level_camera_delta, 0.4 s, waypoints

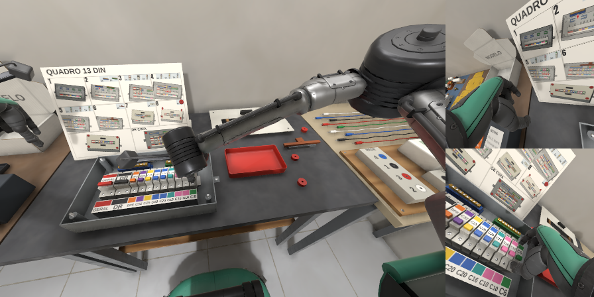R -85 365 260, 0 100 0, -14 0 99, 23, tips 15 20 124, 15 73 125, 7 45 63, -10 43 56, -22 42 51. L -504 276 308, 0 100 0, 70 0 -72, 32, tips 15 -14 125, 15 -79 125, 6 -44 74, -10 -40 66, -21 -39 60. Base. Head -9 38. Camera 427, 1 72 70, 100 -2 0

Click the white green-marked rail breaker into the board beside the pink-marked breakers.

R502496500500500500484t502522495i503479495m500499501r501499500l500500500 L499500501500501500499t500500500i500500500m500500499r500500500l500500500 B500500500 E500500
